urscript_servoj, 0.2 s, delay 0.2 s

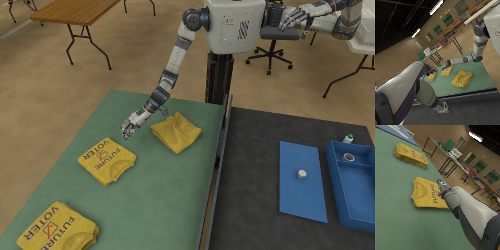R joints 11 25 13 99 -17 -84 56, 519 -552 904, 15 -18 -97, 32 -92 22, 0, tips 56 104 75, 21 107 124, 4 105 125, -13 110 121, -35 110 99. L joints 92 49 -51 97 132 -79 -30, 451 121 1340, -1 -39 -92, 3 92 -39, 96, tips 15 12 123, 21 -104 125, 4 -107 126, -12 -107 122, -28 -105 102. Torso joints 750. Camera 1330 -413 1769, -70 9 -71, 13 99 0
servoj([0.1971, 0.4349, 0.2299, 1.7225, -0.2955, -1.4606, 0.9757]) # right
rq_move(255) # right
set_thumb([0.056, 0.104, 0.075]) # right
set_index([0.021, 0.107, 0.124]) # right
set_middle([0.004, 0.105, 0.125]) # right
set_ring([-0.013, 0.110, 0.121]) # right
set_little([-0.035, 0.110, 0.099]) # right
servoj([1.6035, 0.8532, -0.8847, 1.7007, 2.3053, -1.3836, -0.5250]) # left
rq_move(0) # left
set_thumb([0.015, 0.012, 0.123]) # left
set_index([0.021, -0.104, 0.125]) # left
set_middle([0.004, -0.107, 0.126]) # left
set_ring([-0.012, -0.107, 0.122]) # left
set_little([-0.028, -0.105, 0.102]) # left
set_torso([0.750])

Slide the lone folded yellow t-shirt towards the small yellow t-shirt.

servoj([0.2035, 0.5437, 0.2725, 1.6890, -0.0998, -1.3675, 0.7890]) # right
set_index([0.022, 0.109, 0.123]) # right
set_little([-0.035, 0.111, 0.097]) # right
set_index([0.021, -0.106, 0.124]) # left
set_little([-0.028, -0.104, 0.102]) # left
